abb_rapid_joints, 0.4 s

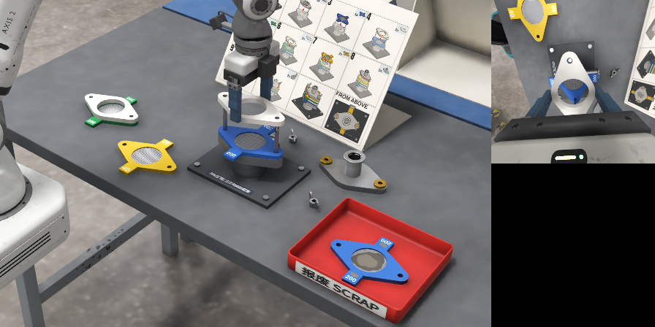R joints 38 22 105 0 53 -124, 459 -306 158, 0 0 -100, 100 -6 0, 83. Torso joints 507. Base. Camera -645 -1010 978, 68 44 -59, 56 -83 2
MoveAbsJ [37.5,21.9,105.2,0.1,52.9,-123.9], vmax, fine, tool0;
g_MoveTo 82.6;
Set_torso [506.9];
Set_base [0.0,0.0,0.0];

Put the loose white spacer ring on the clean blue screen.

MoveAbsJ [37.6,22.5,105.5,0.1,51.9,-123.9], vmax, fine, tool0;
g_MoveTo 72.8;
Set_base [0.1,0.0,0.0];
